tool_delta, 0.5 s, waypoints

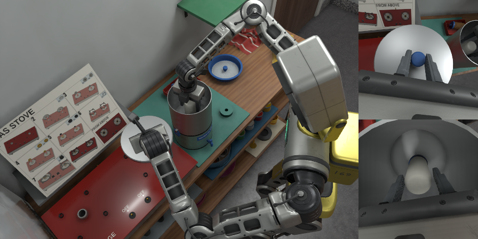R -51 1047 738, 0 100 0, 87 0 -49, 60. L -198 918 540, -29 74 60, 90 0 43, 29. Base. Camera 1276, -8 84 54, 100 9 0

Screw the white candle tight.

R500500500500500377500 L500500500500500500490 B500500500
